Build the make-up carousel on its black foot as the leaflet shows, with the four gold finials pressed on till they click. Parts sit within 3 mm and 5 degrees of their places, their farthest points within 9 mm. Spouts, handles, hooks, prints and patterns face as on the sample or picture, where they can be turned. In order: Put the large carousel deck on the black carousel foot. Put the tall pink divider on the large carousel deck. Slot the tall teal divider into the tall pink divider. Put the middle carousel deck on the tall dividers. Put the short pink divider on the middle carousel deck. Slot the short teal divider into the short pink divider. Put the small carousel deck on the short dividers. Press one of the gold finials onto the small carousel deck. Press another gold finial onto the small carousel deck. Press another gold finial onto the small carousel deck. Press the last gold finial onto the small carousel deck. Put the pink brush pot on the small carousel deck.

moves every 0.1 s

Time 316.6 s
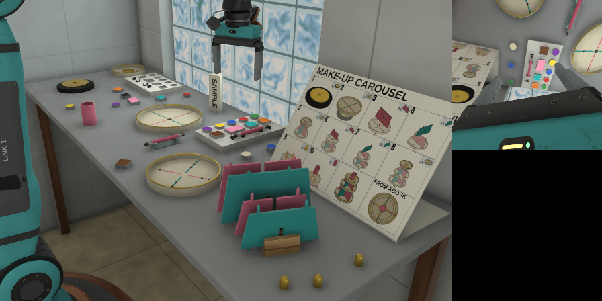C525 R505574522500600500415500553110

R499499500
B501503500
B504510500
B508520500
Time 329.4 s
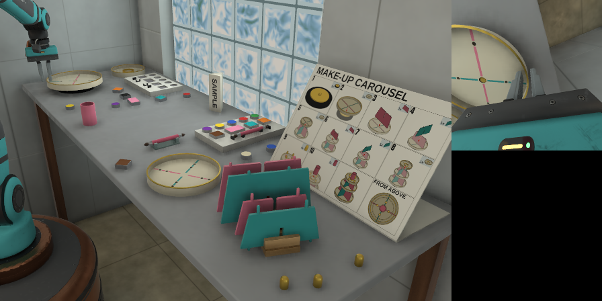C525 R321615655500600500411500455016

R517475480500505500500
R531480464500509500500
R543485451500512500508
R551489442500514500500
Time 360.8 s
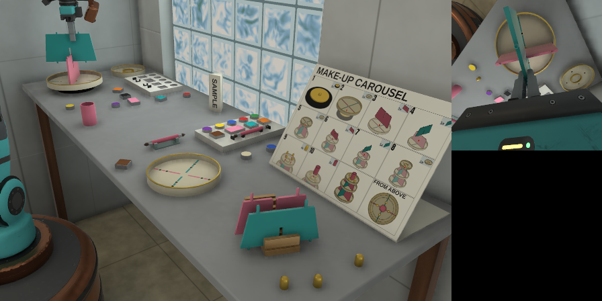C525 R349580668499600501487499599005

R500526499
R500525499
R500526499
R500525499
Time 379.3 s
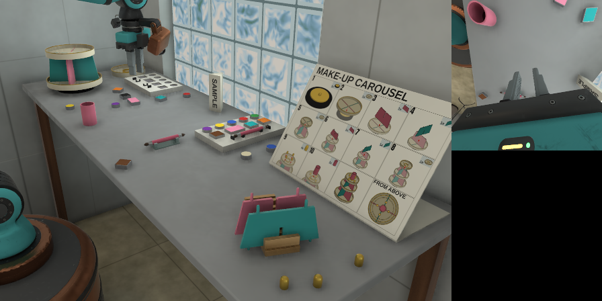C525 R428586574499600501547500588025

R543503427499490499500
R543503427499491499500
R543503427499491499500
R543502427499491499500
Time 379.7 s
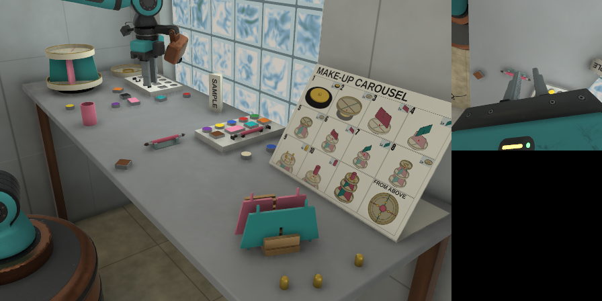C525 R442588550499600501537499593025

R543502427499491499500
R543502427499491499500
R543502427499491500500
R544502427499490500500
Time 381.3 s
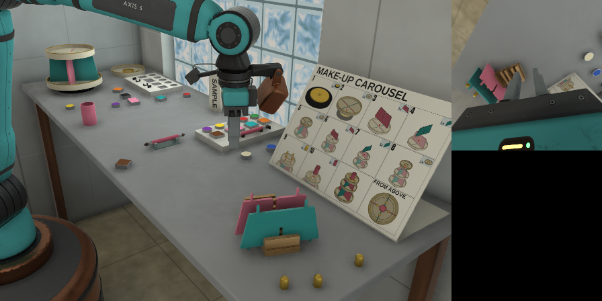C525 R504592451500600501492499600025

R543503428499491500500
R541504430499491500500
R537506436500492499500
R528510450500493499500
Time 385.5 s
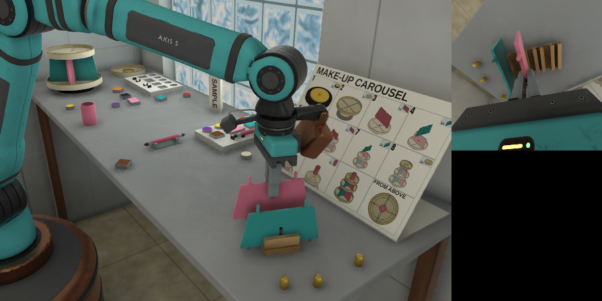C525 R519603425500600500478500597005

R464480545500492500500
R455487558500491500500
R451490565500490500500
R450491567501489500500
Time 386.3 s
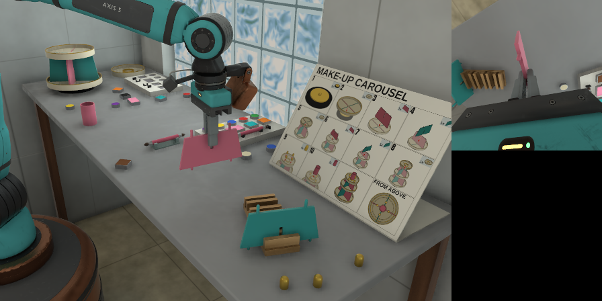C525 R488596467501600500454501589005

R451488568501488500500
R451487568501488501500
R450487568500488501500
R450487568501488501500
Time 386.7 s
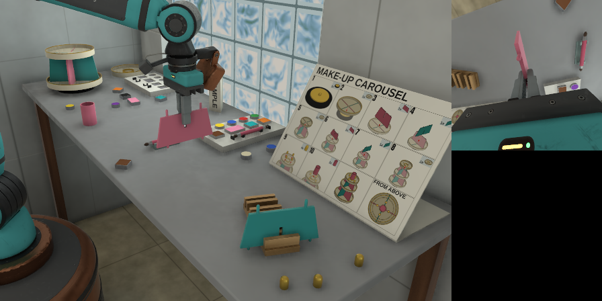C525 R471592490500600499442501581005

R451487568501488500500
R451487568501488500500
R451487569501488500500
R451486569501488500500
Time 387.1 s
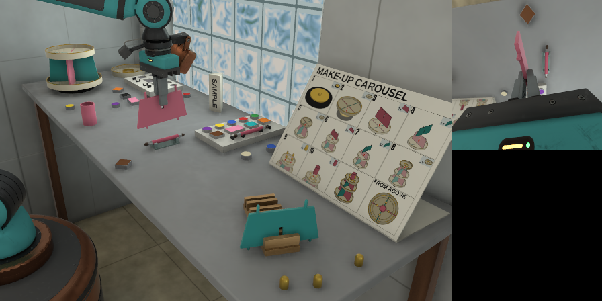C525 R454589512500600499431501572005

R451486569501488500500
R451486569501488500500
R451486569501487501500
R452486569501487501500
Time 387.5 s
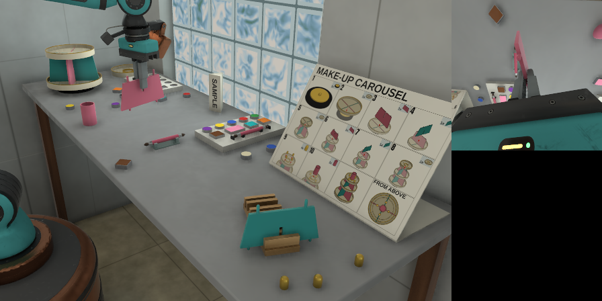C525 R438584535501600499421501562005

R452486569501487501500
R452486569501488501500
R452485569501488500500
R452486569501488500500
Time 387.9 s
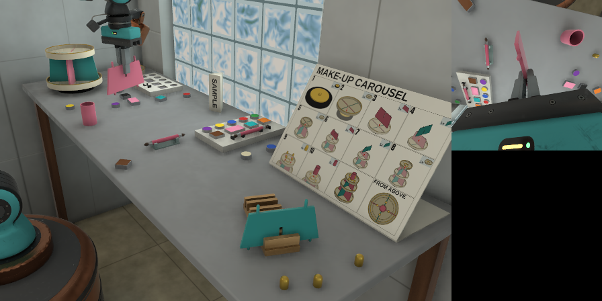C525 R421580558501600499413501549005

R452486569501488501500
R451487569501488501500
R451487569501488501500
R451487569501487501500
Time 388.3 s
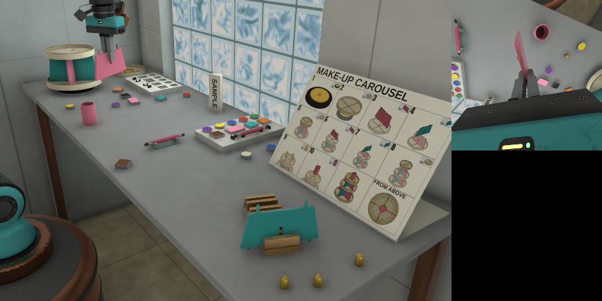C525 R407577578501600499408501538005

R452487570501487501500
R452488570501488501500
R452488570501488501500
R452489570501488501500
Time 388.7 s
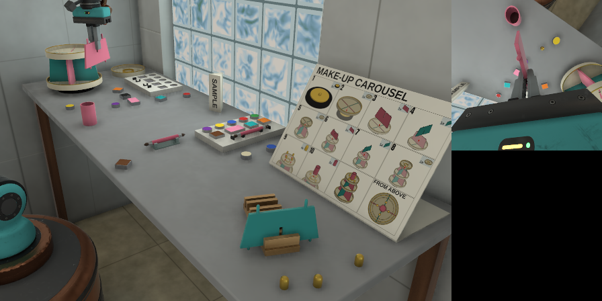C525 R390573601501600499403501524005

R451490570501488501500
R451490571501489501500
R451491571501489501500
R452491571501489500500
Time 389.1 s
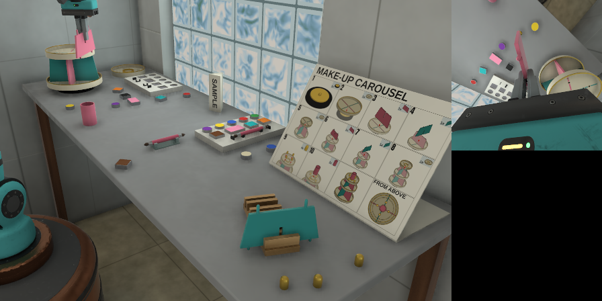C525 R374570624500600500401500511005

R452493571501489500500
R452494571500489500500
R452496570500489501500
R454498568500490501500
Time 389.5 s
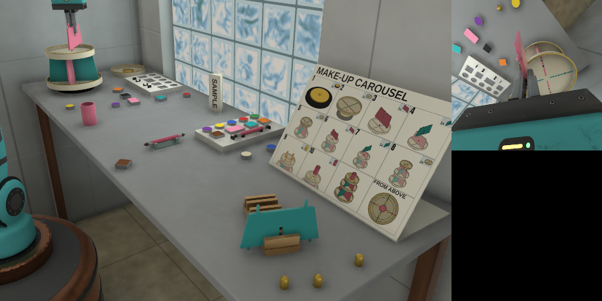C525 R357568648501600500400501498005

R457502564501491501500
R467507550501493501500
R477511535501495501500
R488508518
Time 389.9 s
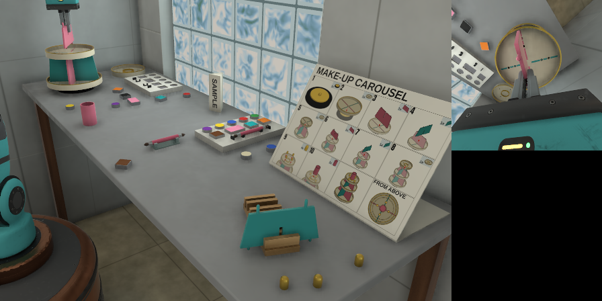C525 R345571666500600500401500489005

R495504508
hold
hold
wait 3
R501498498
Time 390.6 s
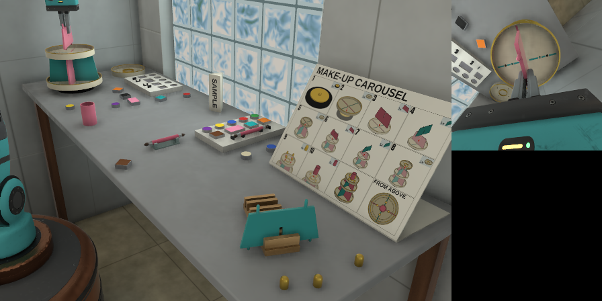C525 R343572668500600500401500488005

hold
hold
R501498498
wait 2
R501504498500499499500
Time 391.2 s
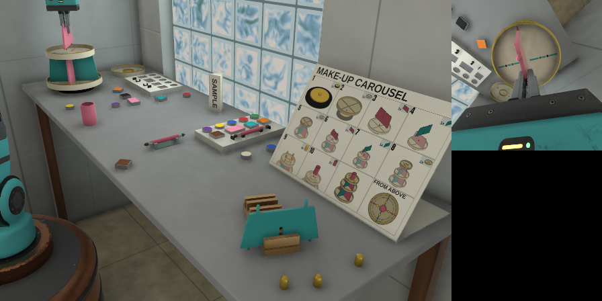C525 R344572668500600500401500488005

R502509498
R502510498
R501508498500499500500
R500505498
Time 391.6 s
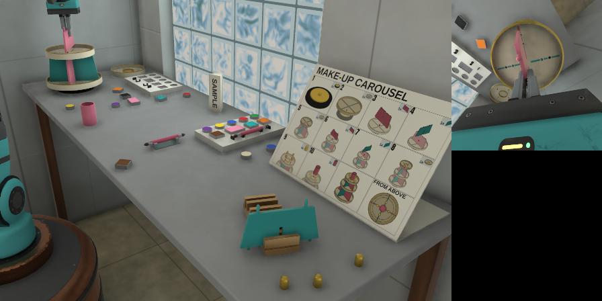C525 R344575667501600500401501487005

R500505498
R500504499
R501504499
R500504499
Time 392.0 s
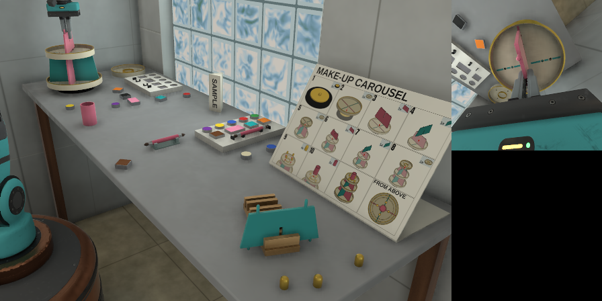C525 R344577667500600500401500486005

R500504499
R500505499
R500507499
R501507499
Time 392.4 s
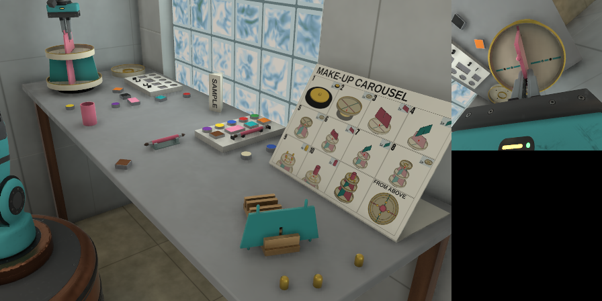C525 R344578667500600500401500486005

hold
R501506499
hold
hold
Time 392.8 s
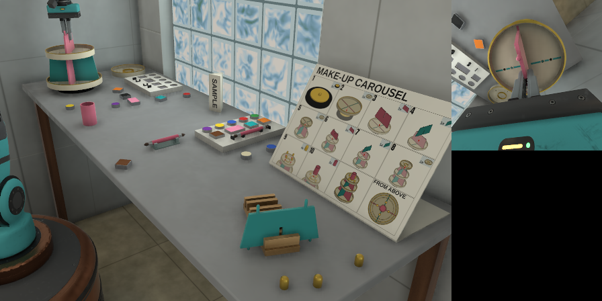C525 R344578667500600500401500486005

R500508499
R500510499
hold
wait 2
R500503499
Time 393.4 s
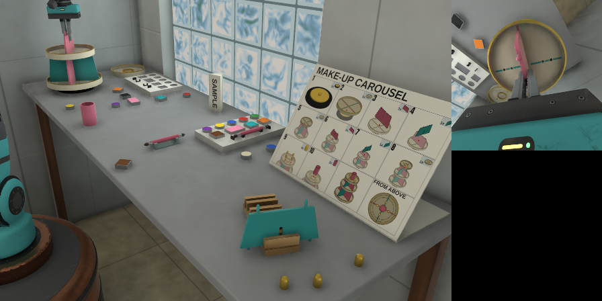C525 R344579667500600500401500486005

R500499498500500500513
R500498498
hold
hold
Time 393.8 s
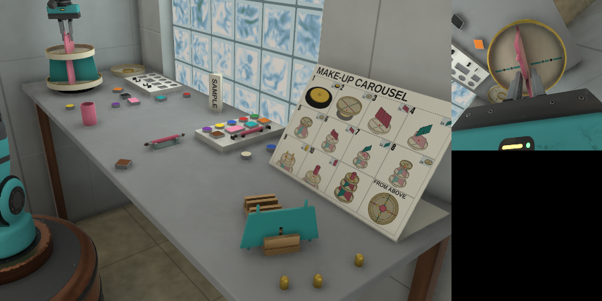C525 R344579667500600500401500486018

R501496499
R501488499
R501476499
R502464496500501500500
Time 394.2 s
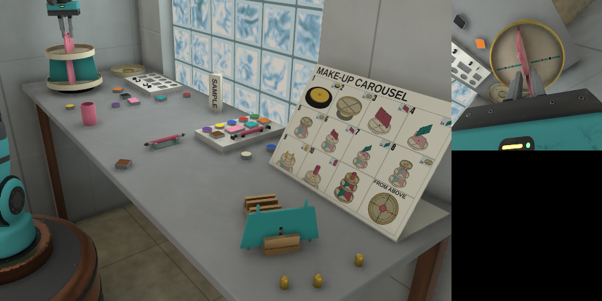C525 R344575667500600500401500486018

R506459491500502500500
R517465476500505500500
R529474460500507500506
R541485444500510500500
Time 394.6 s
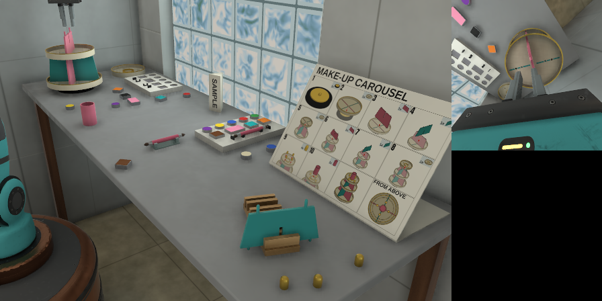C525 R351564659500600500400500492024

R547494436500511500500
R549500432500512500500
R550503431500512500500
R550504430500512500500
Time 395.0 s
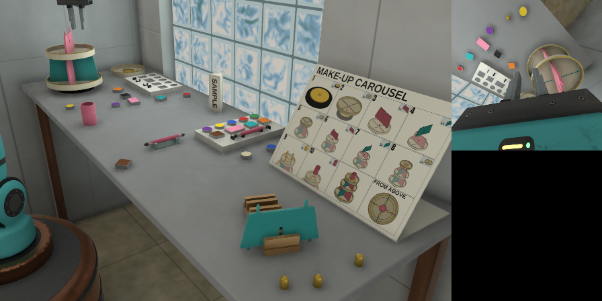C525 R365564640500600500400500504024

R550505430500512500500
R549506430499512499500
R549506430499512499500
R549507430499512499500
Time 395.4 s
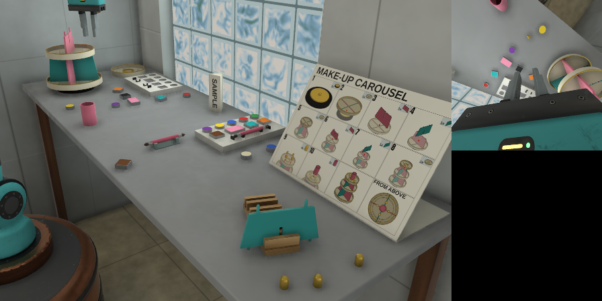C525 R382566617500600500402500518024

R549507430500511499500
R549507430500511499500
R549507430499511499500
R549507430499512499500
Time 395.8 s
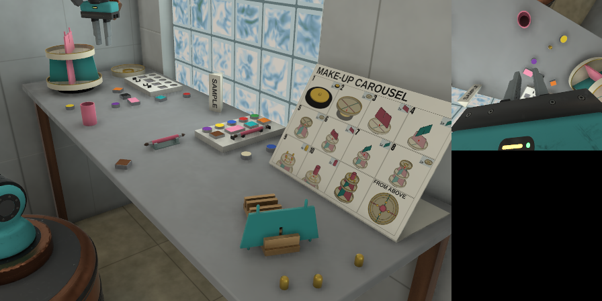C525 R401569591500600501406499533024

R549508430499512499500
R549508430499512499500
R549509430499511500500
R549508430499511499500
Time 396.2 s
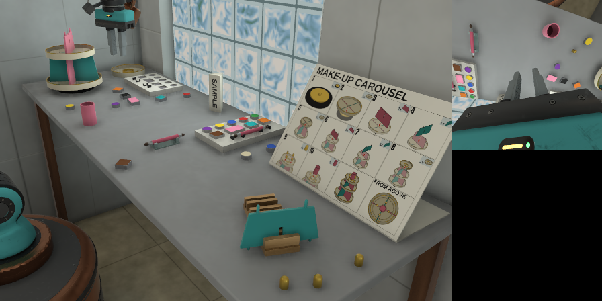C525 R418572568499600501411499545024

R548508430499511499500
R548508430499511499500
R548509430499511499500
R549509430499511499500
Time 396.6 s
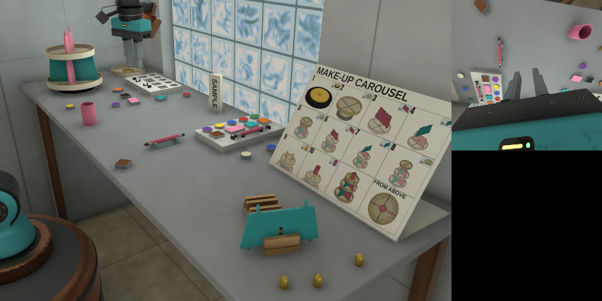C525 R434575545500600501418499557024

R549509429499512499500
R549509429499512500500
R549509429499512500500
R549509430499511500500
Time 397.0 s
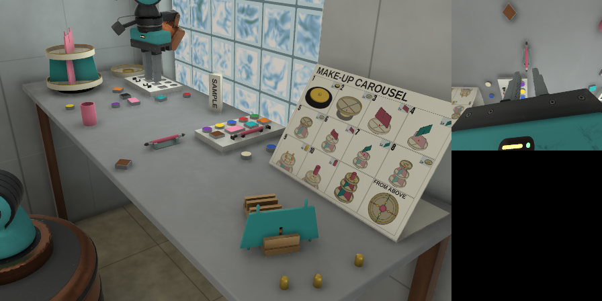C525 R451578522499600501426499568024

R549509430499511499500
R549509430499511499500
R549509429499511499500
R548509429498511500500
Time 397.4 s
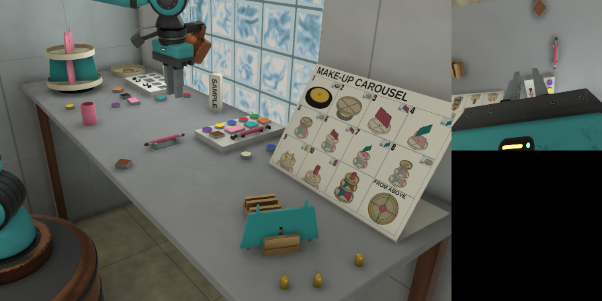C525 R466581502500600501434499576024

R548509429498511500500
R548509430499511500500
R548509429499511499500
R548509429499511499500
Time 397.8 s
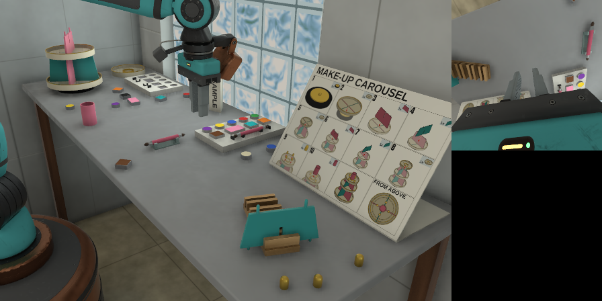C525 R484584476499600501446499584024

R548509429499512499500
R548509430499512500500
R547509429499511500500
R547509429499511500500
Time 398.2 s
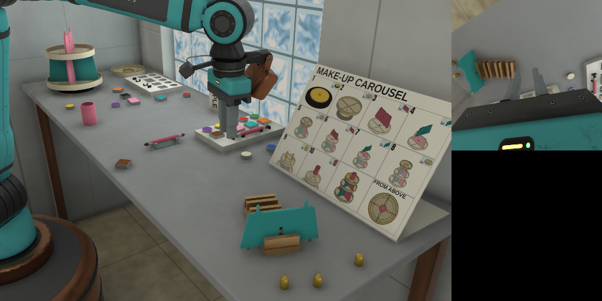C525 R501588453499600501458499591024

R547509429499511500500
R547510429500511499500
R546510429499511499500
R543511431499511499500
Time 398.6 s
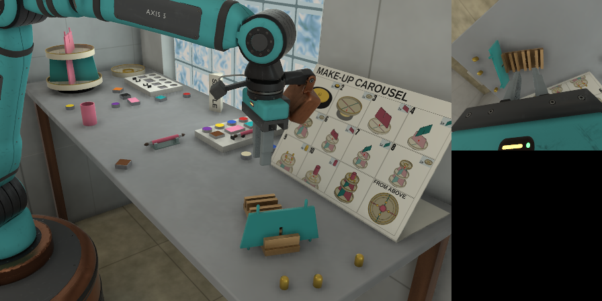C525 R517591429500600501470499596024

R539512437499510500500
R531515451500508500500
R521516466500505500500
R510511483
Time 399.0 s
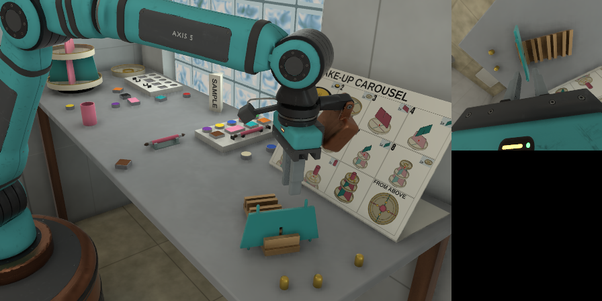C525 R527596414499600501479499598024

R503505493
hold
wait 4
R498498500
R497498501
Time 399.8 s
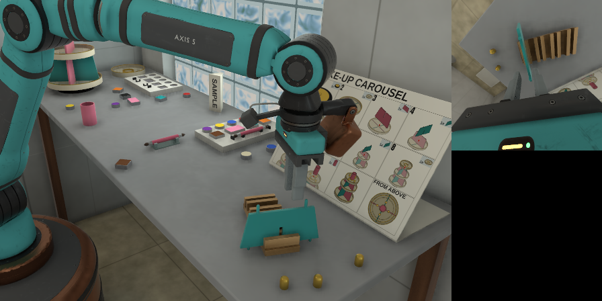C525 R528597412500600501479499598024

hold
hold
hold
hold
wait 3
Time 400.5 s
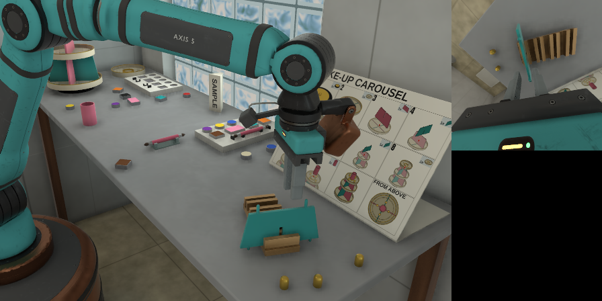C525 R528597413500600501479499598024

R499505500
R499513500499501499500
R499520500
R499522500
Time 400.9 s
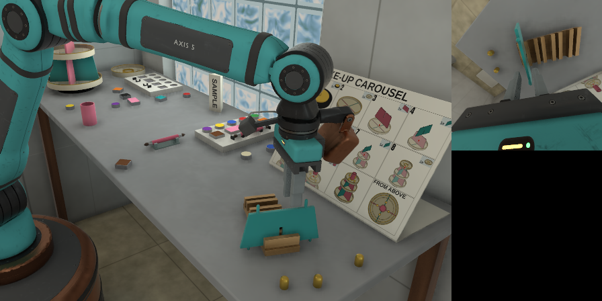C525 R528601413500600500480500598024

R499522500
R499522500
R499520500
R498517500
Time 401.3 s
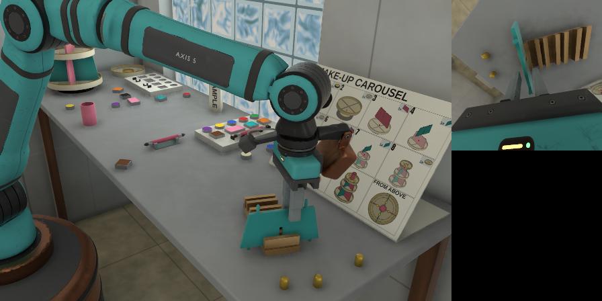C525 R528609413500600500480500598024

R498511499
hold
hold
hold
R499498500500500500476
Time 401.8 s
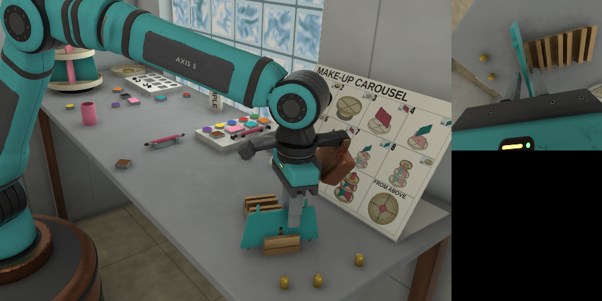C525 R528612413500600500480500598024

hold
hold
hold
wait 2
R499488500
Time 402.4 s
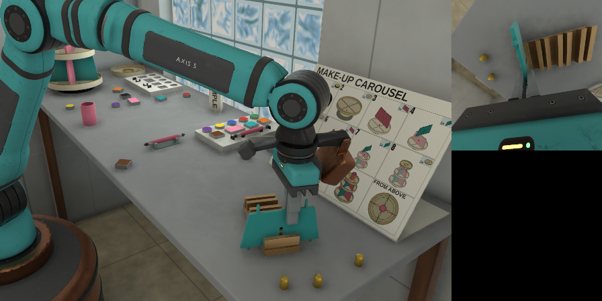C525 R528612413500600500480500598005

R498477501
R495467506
R490464515
R479468532
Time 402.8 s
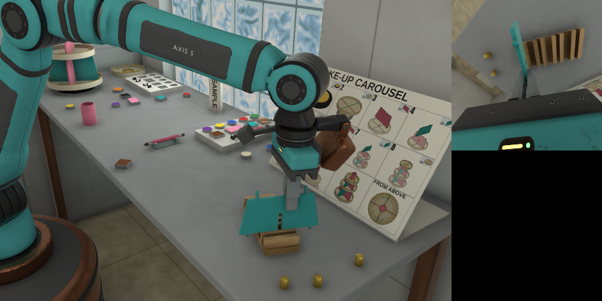C525 R527604414500600500480500598005

R469472549
R460476562
R456479568
R454481568
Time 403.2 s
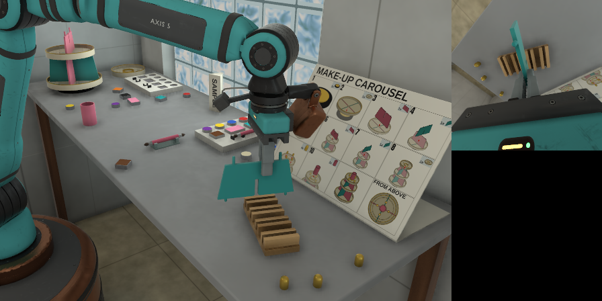C525 R515595433500600499480501598005

R454482569
R454482569501501500500
R453482569
R453482568
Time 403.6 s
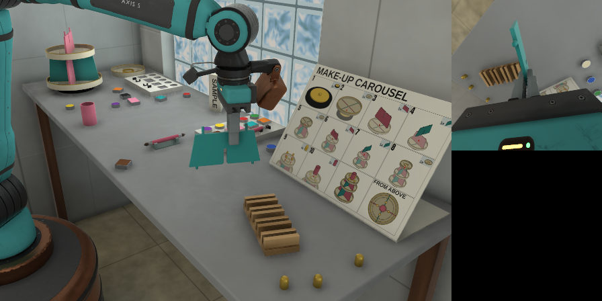C525 R500590456501600499481501598005

R453482568
R453482568
R452482568
R452482568501501501500
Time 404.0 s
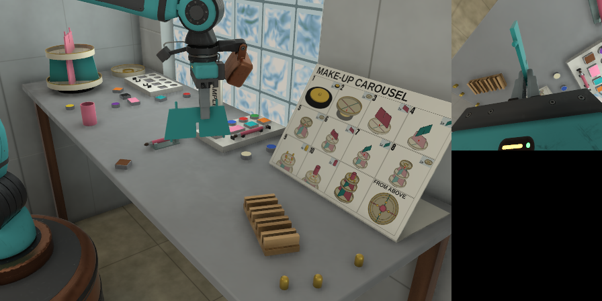C525 R486585476501600499481501598005

R452481568
R453482568
R452482569
R453482569
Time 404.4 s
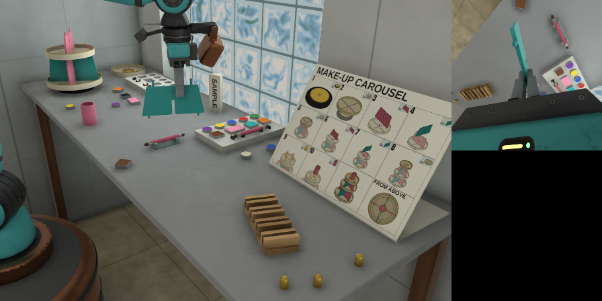C525 R467579502500600499482501598005

R452481568501501500500
R452481568
R452481568
R452482569
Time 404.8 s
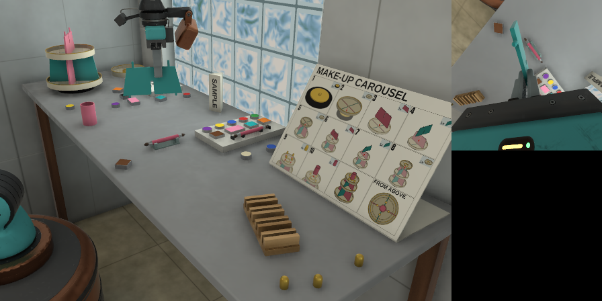C525 R453574521500600499482501598005

R452482568
R452482568
R452481568
R453481569501501500500
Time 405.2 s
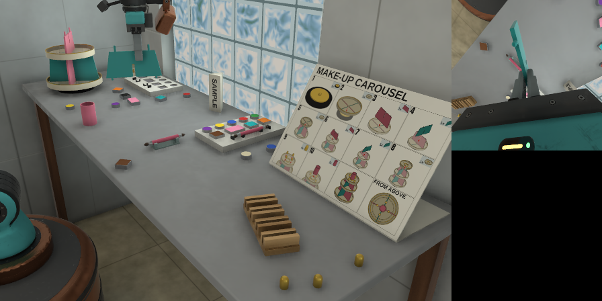C525 R435568547501600499482501598005

R453482569
R452483569
R452483568
R452482568
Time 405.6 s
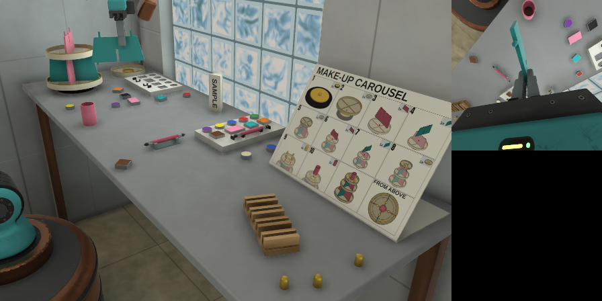C525 R419562570501600499483501599005

R452482568501501501500
R452483569
R452484570
R452485570
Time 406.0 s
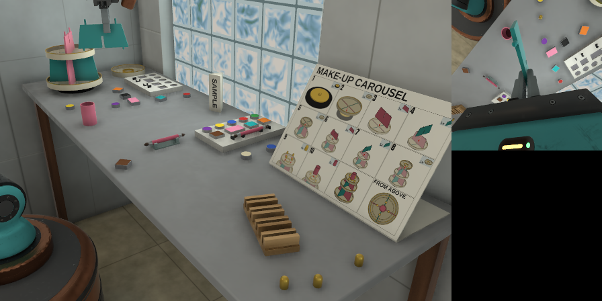C525 R402557592501600499484501599005

R452485570
R452486570
R452486569501501501500
R452487569
